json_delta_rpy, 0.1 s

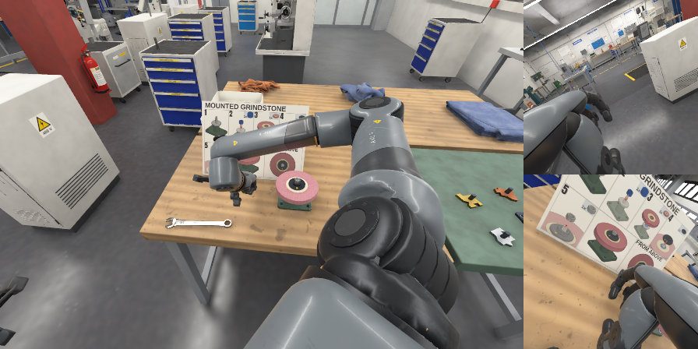R 475 -385 944, -2 -1 -100, 35 -94 0, 18, tips 17 22 107, 26 70 109, 6 44 75, -13 40 67. L 528 189 1050, 33 -2 -94, -77 -58 -26, 26, tips 17 -17 108, 27 -76 109, 6 -44 75, -13 -40 66. Base. Head -49 43. Camera 105 -62 1500, 48 -55 -68, -75 -66 0

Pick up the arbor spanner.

{"right": {"position": {"x": 10.8, "y": 17.7, "z": -8.1}, "rotation": {"roll": 0.3, "pitch": -0.2, "yaw": 1.0}}, "left": {"grip": 0.28}}
